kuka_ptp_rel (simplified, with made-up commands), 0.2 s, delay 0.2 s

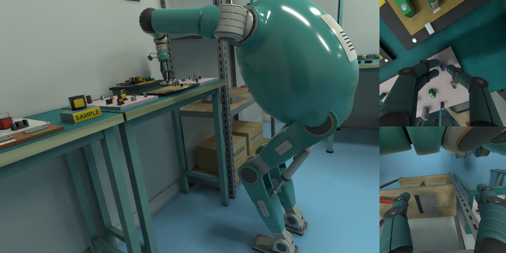R joints 53 110 40 135 -30 113 167, 220 -283 1036, 1 -1 -100, 0 100 -1, 126, tips 0 -75 146, 12 74 147, -12 74 147. L joints 127 44 -88 73 -76 85 26, 602 63 843, 0 -1 -100, 87 -49 1, 13, tips 0 16 145, 12 -15 147, -12 -14 146. Torso joints 331. Base. Camera -321 1001 949, 62 -73 -29, -78 -61 -12

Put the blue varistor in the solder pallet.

L: PTP_REL {A1 -0.37, A2 -0.09, A3 -0.10, A4 0.05, A5 -0.25, A6 -0.38, A7 0.04}
L: GRIP(13.7)
